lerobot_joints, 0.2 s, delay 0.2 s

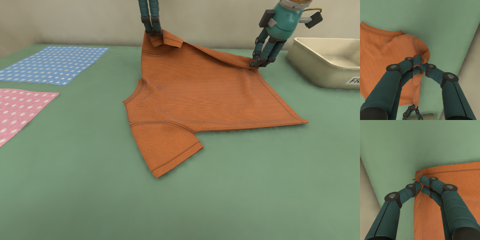R joints 83 54 -87 80 -103 58 51, 598 -239 52, 30 -1 -95, -95 2 -30, 0, tips 0 -5 146, 12 8 146, -12 9 146. L joints 100 31 -92 59 -82 71 47, 607 69 131, 15 0 -99, 99 -3 15, 0, tips 0 8 145, 12 -3 147, -12 -3 146. Torso joints 482. Base. Head 0 49. Camera 186 0 235, 66 0 -75, 0 -100 0
{"right_j1.pos": 83.5, "right_j2.pos": 54.0, "right_j3.pos": -87.2, "right_j4.pos": 80.3, "right_j5.pos": -102.5, "right_j6.pos": 58.5, "right_j7.pos": 50.9, "right_grip.pos": 0, "right_thumb_x.pos": 0.0, "right_thumb_y.pos": -4.8, "right_thumb_z.pos": 145.7, "right_index_x.pos": 11.5, "right_index_y.pos": 7.6, "right_index_z.pos": 146.3, "right_middle_x.pos": -11.5, "right_middle_y.pos": 8.8, "right_middle_z.pos": 146.4, "left_j1.pos": 100.4, "left_j2.pos": 30.6, "left_j3.pos": -92.1, "left_j4.pos": 59.1, "left_j5.pos": -82.1, "left_j6.pos": 71.4, "left_j7.pos": 46.7, "left_grip.pos": 0, "left_thumb_x.pos": 0.0, "left_thumb_y.pos": 8.1, "left_thumb_z.pos": 144.9, "left_index_x.pos": 11.5, "left_index_y.pos": -2.7, "left_index_z.pos": 146.5, "left_middle_x.pos": -11.5, "left_middle_y.pos": -3.4, "left_middle_z.pos": 145.9, "t1.pos": 482.4, "forward.pos": 0.0, "left.pos": 0.0, "turn_left.pos": 0.0, "pan.pos": 0.1, "tilt.pos": 48.8}

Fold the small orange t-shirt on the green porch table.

{"right_j1.pos": 82.8, "right_j2.pos": 57.0, "right_j3.pos": -87.4, "right_j4.pos": 83.8, "right_j5.pos": -103.4, "right_j6.pos": 58.3, "right_j7.pos": 52.9, "right_grip.pos": 0, "right_thumb_x.pos": 0.0, "right_thumb_y.pos": 21.5, "right_thumb_z.pos": 129.2, "right_index_x.pos": 11.5, "right_index_y.pos": -12.0, "right_index_z.pos": 136.7, "right_middle_x.pos": -11.5, "right_middle_y.pos": -11.6, "right_middle_z.pos": 136.7, "left_j1.pos": 100.7, "left_j2.pos": 29.2, "left_j3.pos": -91.9, "left_j4.pos": 58.8, "left_j5.pos": -82.1, "left_j6.pos": 71.5, "left_j7.pos": 46.7, "left_grip.pos": 0, "left_thumb_x.pos": 0.0, "left_thumb_y.pos": -16.1, "left_thumb_z.pos": 130.3, "left_index_x.pos": 11.5, "left_index_y.pos": 17.4, "left_index_z.pos": 135.8, "left_middle_x.pos": -11.5, "left_middle_y.pos": 14.9, "left_middle_z.pos": 136.4, "t1.pos": 482.5, "forward.pos": 5.7, "left.pos": 0.1, "turn_left.pos": 1.5, "pan.pos": 0.0, "tilt.pos": 48.7}
